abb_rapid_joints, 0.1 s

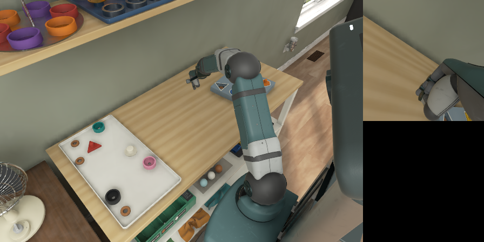R joints 37 41 86 15 -7, 606 -395 104, -2 -7 -100, 85 -52 2, 0, tips 21 44 80, 18 48 125, 6 44 75. Torso joints 619. Base. Camera 16 422 898, 45 -53 -72, -78 -63 -2
MoveAbsJ [36.9,41.1,85.7,15.1,-6.9], vmax, fine, tool0;
g_MoveTo 0.0;
Set_thumb [20.9,44.1,80.2];
Set_index [17.6,47.7,124.5];
Set_middle [6.0,43.8,74.6];
Set_torso [618.6];
Set_base [0.0,0.0,0.0];

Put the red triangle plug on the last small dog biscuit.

MoveAbsJ [31.9,39.1,89.7,12.9,-8.8], vmax, fine, tool0;
Set_thumb [21.5,43.8,80.2];
Set_index [17.2,47.8,125.3];
Set_middle [6.0,43.5,74.9];
Set_base [0.1,0.0,0.0];
